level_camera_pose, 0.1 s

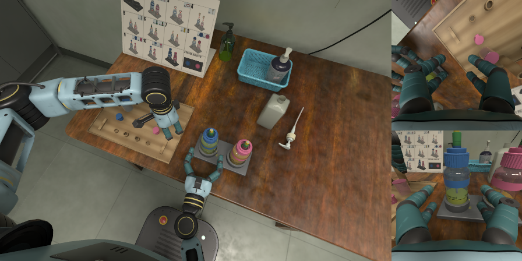R 37 632 189, 26 11 96, 97 0 -26, 82, tips 19 -49 131, 19 49 131, -19 49 131, -19 -49 131. L -88 583 276, 1 100 0, -53 0 85, 39, tips 18 28 131, 19 -27 131, -19 -27 131, -19 28 131. Base. Camera 711, 1 91 41, 100 -1 0
R509658297526511596597500474082t500500500i500500500m500500500r500500500 L478646319501600500447500585039t500500500i500500500m500500500r500500500 B500500500

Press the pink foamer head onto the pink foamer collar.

R511656288526511596597500474082t500499500i500501501m500501500 L466652322500600500416500554036t500499500i500501500m500501500r500499500
